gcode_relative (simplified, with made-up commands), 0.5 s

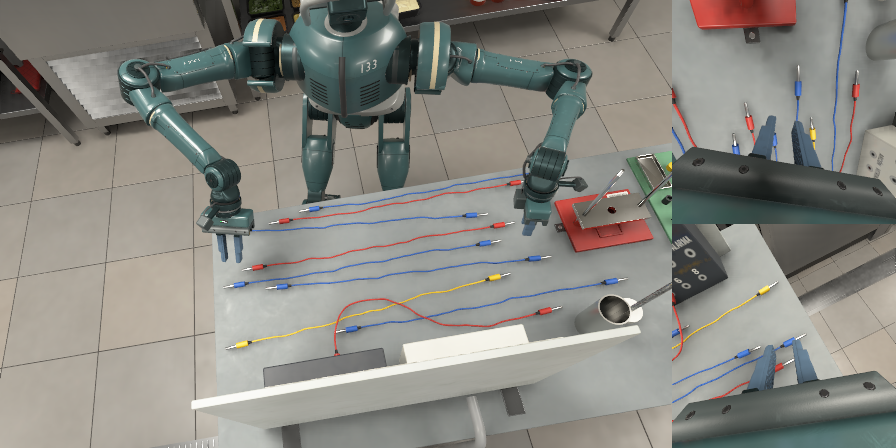R 555 -233 124, 58 -1 -82, 0 -100 1, 24. L 410 463 104, 18 7 -98, 98 -6 18, 23. Base. Camera 949 135 1125, -44 -11 -89, -11 99 -7

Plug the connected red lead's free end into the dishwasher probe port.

T2 G91 G1 X45.4 Y-61.1 Z0.9 A5.0 B3.2 C-5.8 S23.5
